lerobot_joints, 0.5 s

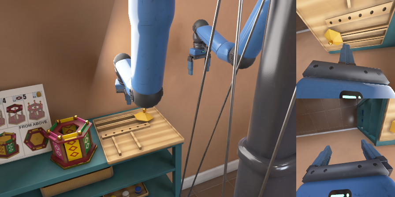R joints 6 21 88 0 -108 -6, 553 -263 1019, 0 0 -100, 0 100 0, 94. L joints -7 11 87 5 -83 -20, 552 140 942, 23 -12 -96, 45 89 0, 0. Torso joints 838. Base. Camera -410 458 1450, 82 -36 -44, -42 -91 -5
{"right_j1.pos": 5.8, "right_j2.pos": 20.8, "right_j3.pos": 87.7, "right_j4.pos": 0.0, "right_j5.pos": -108.5, "right_j6.pos": -5.8, "right_grip.pos": 100, "left_j1.pos": -6.7, "left_j2.pos": 10.6, "left_j3.pos": 87.0, "left_j4.pos": 5.4, "left_j5.pos": -83.3, "left_j6.pos": -20.0, "left_grip.pos": 0, "t1.pos": 838.3, "forward.pos": 0.0, "left.pos": 0.0, "turn_left.pos": 0.0}

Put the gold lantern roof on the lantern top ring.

{"right_j1.pos": 5.9, "right_j2.pos": 20.8, "right_j3.pos": 87.6, "right_j4.pos": 0.0, "right_j5.pos": -108.4, "right_j6.pos": -5.9, "right_grip.pos": 100, "left_j1.pos": -10.9, "left_j2.pos": 12.0, "left_j3.pos": 84.7, "left_j4.pos": 1.2, "left_j5.pos": -82.2, "left_j6.pos": -14.0, "left_grip.pos": 38, "t1.pos": 838.3, "forward.pos": 0.1, "left.pos": 0.0, "turn_left.pos": 0.0}
